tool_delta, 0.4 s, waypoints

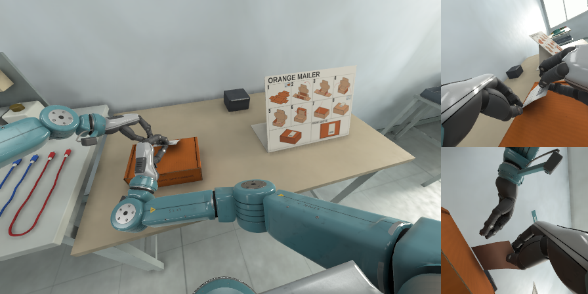R -183 367 353, 27 41 87, -21 -86 47, 0, tips 15 40 124, 20 51 125, 4 50 125. L -249 384 397, 42 91 7, -48 28 -83, 0, tips 15 -41 124, 22 -51 125, 5 -49 125. Base. Head -14 47. Camera 515, 0 73 68, 100 0 0

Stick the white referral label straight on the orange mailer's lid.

R505459497500500500500t500511496i500493497m501495497 L502495505500500500500t501497499i499503499m499500500 B500500500 E499500
